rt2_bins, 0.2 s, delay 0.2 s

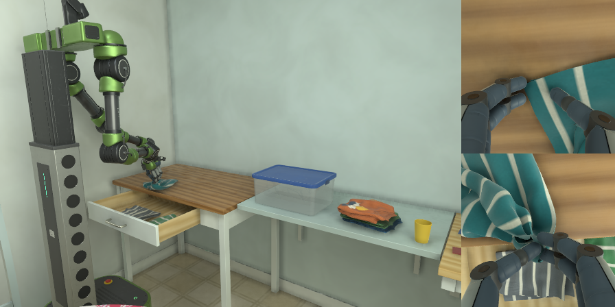R 426 -27 852, 33 3 -94, 1 -100 -3, 0, tips 0 -5 141, 12 7 144, -12 7 144. L 610 172 797, 7 -3 -100, -17 -98 1, 29, tips 0 24 146, 12 -23 147, -12 -22 146. Base. Camera -812 -1598 1400, 77 61 -20, 62 -79 -2

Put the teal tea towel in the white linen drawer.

0 128 128 128 128 128 128 255 128 128 128 128 128 128 128 128 128 128 126 128 128 128 128 254 128 119 124 128 136 126 128 135 125 128 128 128
